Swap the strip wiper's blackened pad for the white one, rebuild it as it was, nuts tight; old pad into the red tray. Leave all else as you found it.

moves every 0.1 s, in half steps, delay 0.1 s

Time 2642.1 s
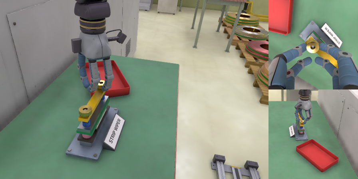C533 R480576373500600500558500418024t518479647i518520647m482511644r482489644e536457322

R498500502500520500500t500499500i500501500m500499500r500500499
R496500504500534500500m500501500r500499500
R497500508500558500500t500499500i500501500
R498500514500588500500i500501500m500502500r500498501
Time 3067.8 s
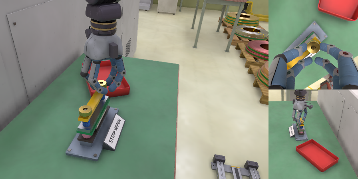C533 R487576373500600500565500576025t519480647i518521647m482511643r482490643e540455321

R504500518502380500500t500511496
R502500518502380500500t499509497i500486496m500499500r500501500
R498500518500380500500t499506497i501489496m500503501r500497501
R500500516500382500500t499505498i501492497m500506502r500494502
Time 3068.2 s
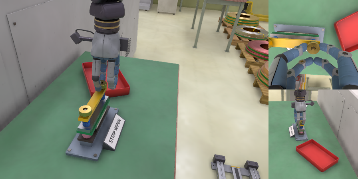C533 R487576376500600500498500600023t520481647i518520647m482508643r482493643e540455323

R494500515500382500500t499504498i501494498m500507502r500493502
R491500513502380500500t499505498i501493498m500504501r500496501
R485500512502380500500t499508497i501488496m500498499r500502499
R483500508502380500500t500507498i501490497m500498499r500502499
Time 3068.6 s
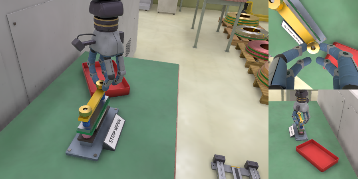C533 R486576379500600500419500558025t519480646i518521647m482514644r482487644e538457325

R483500506502382500500t500506498i501491497m500499500r500501500
R482500500500382500500i501492498m500501501r500499501
R482500498500382500500t499507498i501491497
R481500494500382502500t499508497i501490497m500498499r500502499
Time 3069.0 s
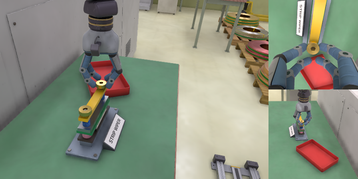C533 R483576380500600500401500490025t519480646i518520646m482513644r482488644e537458326

R485498490502382502500t499506498i501492498m500501500r500500499
R485498490502380502500t499508498i501492498m500499500r500501500
R490500485502380500500t499507498i501493498m500501500r500499500
R492500485500382500500t499508498i501492498
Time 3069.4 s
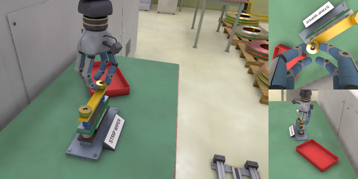C533 R480576378500600500440500420025t519479647i518520646m482513644r482488644e536458325

R496500482500382500500t499507498i501493498r500499500
R500500482500382500500i501492498
R502500482502394500500t500508498i501490497m500499500r500501500
R504500485500416500500t500507498i501492498m500500501r500500501
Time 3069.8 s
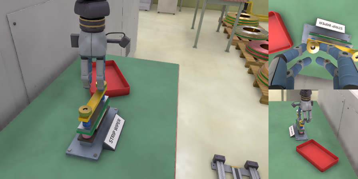C533 R479576375500600500528500404025t518479647i518520647m482513644r482488644e536457323

R503500492500444502500t500508497i501490497m500499500r500501500
R502500496500474500500t500507497i501493497m500501500r500499500
R502500500500492500500t499507498i501493498m500501500r500499500
R500500500i501493498m500501500r500499500
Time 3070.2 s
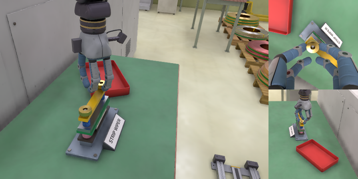C533 R480576373500600500558500418025t519479647i518520647m482513644r482488644e536457322

Rt499509497i501490497m500498499r500502499
Rt500510497i501488496m500496499r500504499
R500500500500504500500t500505498i501494498m500498499r500502499
R498500500500510500500t500499500i500501500m500501501r500499501
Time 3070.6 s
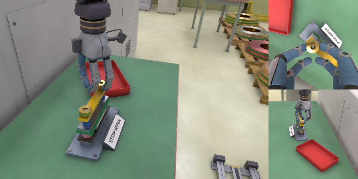C533 R480576373500600500557500418024t519479647i518520646m482511643r482490643e536457322

R498500502500520500500m500503501r500497501
R496500504500534500500t500499500i500501500m500504501r500496501
R497500508500560500500t500499500i500501500
R497500512500590500500t500499500i500501500m500503500r500497500
